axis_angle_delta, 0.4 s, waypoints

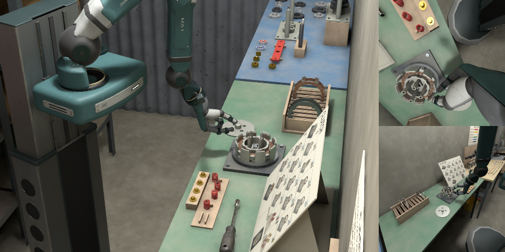R 365 298 105, 71 62 -33, -31 -15 -94, 4, tips 15 33 125, 16 61 126, 6 44 71. Base. Camera 1182 -1097 1041, -50 71 -50, 83 56 -2

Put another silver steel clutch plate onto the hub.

position: 0.6 1.7 0.6; rotation: 0.46 0.46 -0.76 6.4; gripper: 0.4; thumb: 0.0 0.0 0.0; index: 0.0 -0.1 -0.1; middle: 0.0 0.0 0.3
base: 0.0 0.0 0.0
